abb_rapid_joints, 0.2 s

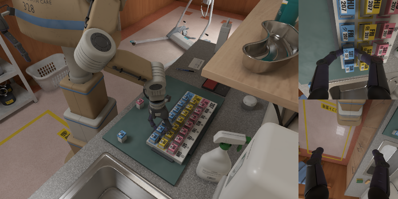R joints 116 -6 -89 100 -84 25 108, 284 -12 1274, 0 0 -100, 0 100 0, 126, tips 0 -74 146, 0 74 147. L joints 77 12 130 107 51 -27 52, 184 533 965, 3 13 -99, 24 96 14, 25, tips 0 22 146, 0 -20 146. Torso joints 741. Base. Camera 671 660 1640, -67 -25 -70, -35 94 1
T_ROB_R: MoveAbsJ [116.3,-6.0,-88.7,100.0,-83.7,25.4,107.6], vmax, fine, tool0;
T_ROB_R: g_MoveTo 126.1;
T_ROB_R: Set_thumb [0.0,-74.4,146.1];
T_ROB_R: Set_index [0.0,73.6,146.7];
T_ROB_L: MoveAbsJ [76.9,11.6,129.6,106.9,50.7,-27.5,52.4], vmax, fine, tool0;
T_ROB_L: g_MoveTo 25.0;
T_ROB_L: Set_thumb [0.0,21.5,145.7];
T_ROB_L: Set_index [0.0,-20.1,146.5];
Set_torso [740.9];
Set_base [0.0,0.0,0.0];

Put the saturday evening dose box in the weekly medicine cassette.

T_ROB_L: MoveAbsJ [78.4,11.2,128.5,109.5,52.0,-27.5,50.4], vmax, fine, tool0;
T_ROB_L: g_MoveTo 49.9;
T_ROB_L: Set_thumb [0.0,38.2,145.7];
T_ROB_L: Set_index [0.0,-37.1,146.5];
